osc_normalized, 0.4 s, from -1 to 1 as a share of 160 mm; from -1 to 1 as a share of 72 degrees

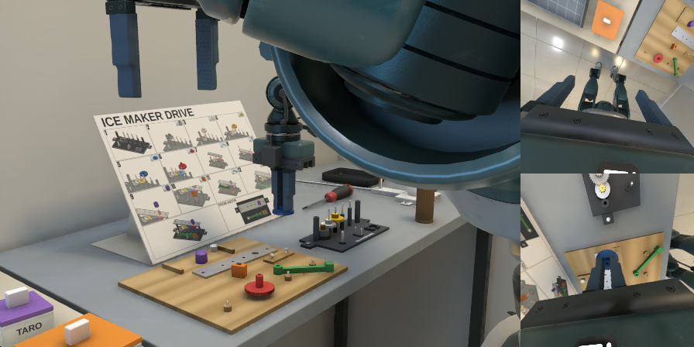R 459 -385 951, 0 0 -100, -99 16 0, 12. L 346 65 1200, 0 0 -100, 0 -100 0, 110. Base. Camera -16 507 1226, 50 -84 -21, -86 -51 -1

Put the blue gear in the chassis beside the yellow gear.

[-0.148, -0.572, 0.000, 0.003, -0.001, -0.007, 1.00, 0.000, 0.000, 0.000, 0.000, 0.000, 0.000, -1.00, 0.000, 0.000, 0.000]
